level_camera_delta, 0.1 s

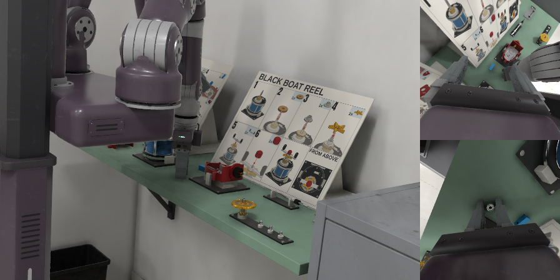R -33 498 1645, 1 100 1, 9 -1 100, 26. L -10 293 1759, 64 71 -29, -40 -1 -92, 94. Base. Camera 511, 2 24 97, 100 -8 0

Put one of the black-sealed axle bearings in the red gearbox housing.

R500500500500500500500 L500500500 B500500500
